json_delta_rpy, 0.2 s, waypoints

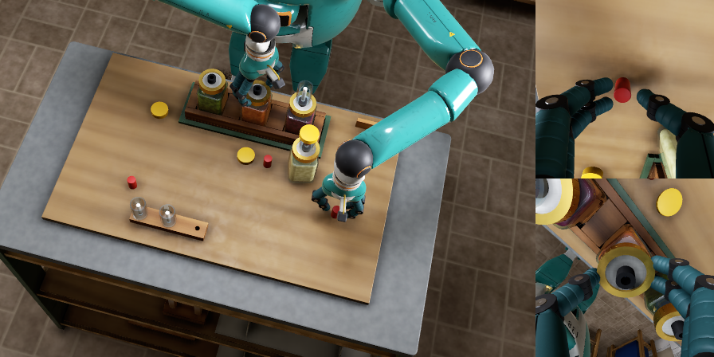R 373 19 146, -1 1 -100, 78 -62 -1, 50, tips 0 -34 145, 12 34 147, -12 33 147. L 562 254 53, 0 0 -100, 8 -100 0, 25, tips 0 22 145, 12 -20 147, -12 -20 146. Base. Camera 1229 186 1479, -44 -6 -90, -25 97 6

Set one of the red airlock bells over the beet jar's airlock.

{"right": {"position": {"x": 2.0, "y": 1.2, "z": 0.0}, "rotation": {"roll": 0.1, "pitch": -0.3, "yaw": -1.1}, "grip": 0.28, "thumb": {"thumb_x": 0.0, "thumb_y": 20.1, "thumb_z": -5.0}, "index": {"index_x": 0.0, "index_y": -15.5, "index_z": -3.3}, "middle": {"middle_x": 0.0, "middle_y": -14.1, "middle_z": -3.1}}, "left": {"position": {"x": 0.4, "y": 0.2, "z": -0.2}, "thumb": {"thumb_x": 0.0, "thumb_y": 0.8, "thumb_z": -0.6}, "index": {"index_x": 0.0, "index_y": 0.2, "index_z": 0.3}, "middle": {"middle_x": 0.0, "middle_y": 0.1, "middle_z": 0.1}}, "base": {"forward": -0.2, "left": 0.1, "turn_left": 0.0}}
